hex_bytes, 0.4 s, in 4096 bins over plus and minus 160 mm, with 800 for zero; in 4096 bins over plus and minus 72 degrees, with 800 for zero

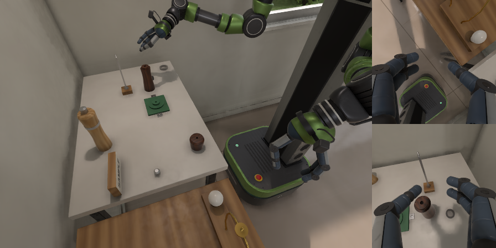R -211 356 833, -83 52 -19, -21 2 98, 43, tips 0 -30 146, 12 30 147, -12 30 147. L 253 425 235, -16 93 -34, -91 -1 41, 49, tips 0 33 144, 12 -34 146, -12 -34 146. Base. Camera 564, -2 73 68, 100 3 0

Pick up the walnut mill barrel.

9E3A22A10873A227D5EC58008E27B580074C7CF80074C7CF598CEE6A37658A394B90480080080780080E80B80080E80B800800800
